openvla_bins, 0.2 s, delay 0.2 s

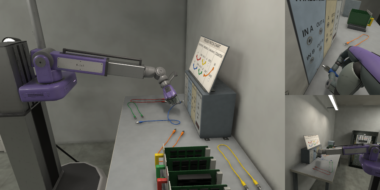R 226 56 1257, 54 78 31, -2 38 -93, 0, tips 18 38 104, 19 56 103, 7 33 70, -8 29 64, -17 31 57. Base. Camera 589, -5 -93 -37

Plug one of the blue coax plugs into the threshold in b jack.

135 126 127 128 124 127 1 128 128 128 128 128 128 128 128 128 128 128 128 128 128 128 128 128 128
